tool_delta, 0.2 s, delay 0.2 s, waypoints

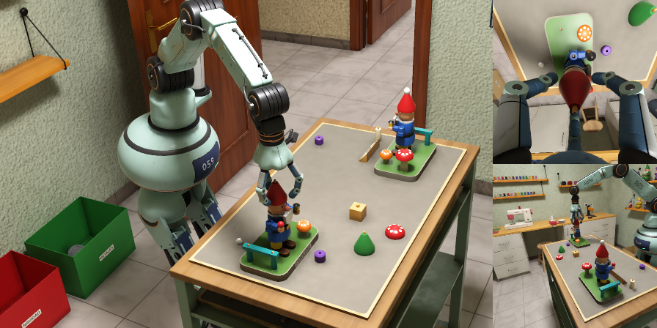R -9 925 1383, 0 100 0, 40 0 -91, 59, tips 0 -38 147, 33 19 147, -32 18 146. Base. Camera 1126, -5 52 86, 100 9 0

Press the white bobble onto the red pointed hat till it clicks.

R502492416499500499477t500513500i489494500m510495501 B500500500
